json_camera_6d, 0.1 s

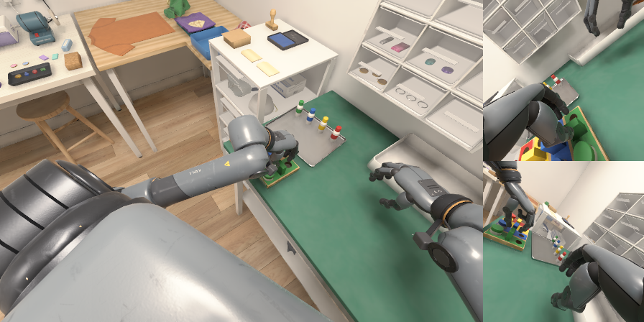R 355 72 524, -5 27 96, -13 -96 26, 44, tips 17 17 124, 26 77 125, 6 77 125, -15 77 121. L 127 -4 636, 11 50 86, -83 52 -20, 25, tips 17 -26 124, 25 -67 125, 6 -67 125, -13 -40 66. Base. Camera 610, 0 -56 -83
{"right": {"position": [0.355, 0.072, 0.524], "rotation": [-0.991, 0.112, -0.079, -0.129, -0.956, 0.262], "gripper": 0.044, "thumb": [0.017, 0.017, 0.124], "index": [0.026, 0.077, 0.125], "middle": [0.006, 0.077, 0.125], "ring": [-0.015, 0.077, 0.121]}, "left": {"position": [0.127, -0.004, 0.636], "rotation": [0.545, 0.692, -0.473, -0.831, 0.519, -0.200], "gripper": 0.025, "thumb": [0.017, -0.026, 0.124], "index": [0.025, -0.067, 0.125], "middle": [0.006, -0.067, 0.125], "ring": [-0.013, -0.040, 0.066]}, "base": [0.000, 0.000, 0.000]}

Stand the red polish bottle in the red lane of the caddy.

{"right": {"position": [0.355, 0.072, 0.524], "rotation": [-0.991, 0.112, -0.079, -0.129, -0.956, 0.262], "gripper": 0.044, "thumb": [0.017, 0.016, 0.124], "index": [0.026, 0.076, 0.125], "middle": [0.006, 0.077, 0.125], "ring": [-0.015, 0.076, 0.121]}, "left": {"position": [0.130, -0.007, 0.635], "rotation": [0.545, 0.692, -0.473, -0.831, 0.518, -0.200], "gripper": 0.025, "thumb": [0.017, -0.026, 0.124], "index": [0.025, -0.067, 0.125], "middle": [0.006, -0.067, 0.125], "ring": [-0.013, -0.040, 0.066]}, "base": [0.000, 0.000, 0.000]}
